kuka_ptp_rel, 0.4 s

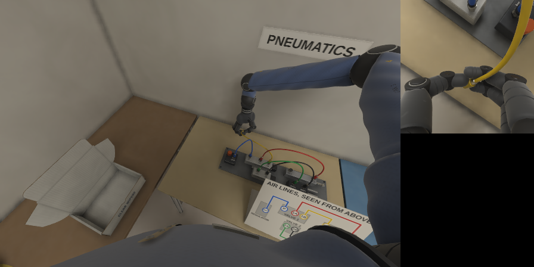R joints 87 33 -119 87 -69 3 44, 756 -278 102, -15 -10 -98, -17 98 -7, 0, tips 0 -8 154, 15 3 155, -15 14 160. Torso joints 915. Base. Camera 133 -6 922, 60 1 -80, 2 -100 0

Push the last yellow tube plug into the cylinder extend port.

PTP_REL {A1 -0.08, A2 8.17, A3 4.12, A4 6.97, A5 2.28, A6 -2.59, A7 19.38}
SET_thumb({thumb_x 0.0, thumb_y 1.3, thumb_z -0.1})
SET_index({index_x 0.0, index_y -1.4, index_z 0.3})
SET_middle({middle_x 0.0, middle_y -1.5, middle_z -0.4})
